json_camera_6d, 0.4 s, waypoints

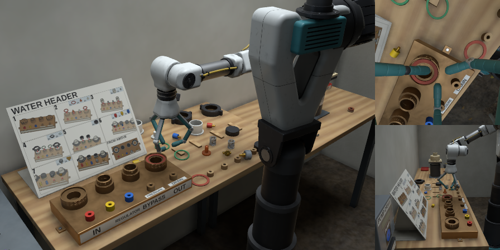R -69 91 1297, -2 87 49, 62 39 -68, 31, tips 0 -21 168, 19 11 167, -19 11 167. Base. Camera 787, 1 -88 -47
{"arm": {"position": [-0.069, 0.091, 1.297], "rotation": [0.784, -0.289, 0.550, 0.621, 0.394, -0.677], "gripper": 0.031, "thumb": [0.000, -0.021, 0.168], "index": [0.019, 0.011, 0.167], "middle": [-0.019, 0.011, 0.167]}, "base": [0.000, 0.000, 0.000]}

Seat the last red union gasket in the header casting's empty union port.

{"arm": {"position": [0.020, 0.140, 1.334], "rotation": [0.421, -0.462, 0.780, 0.906, 0.243, -0.345], "gripper": 0.021, "thumb": [0.000, -0.016, 0.166], "index": [0.013, 0.008, 0.166], "middle": [-0.014, 0.008, 0.166]}, "base": [0.000, 0.000, 0.000]}
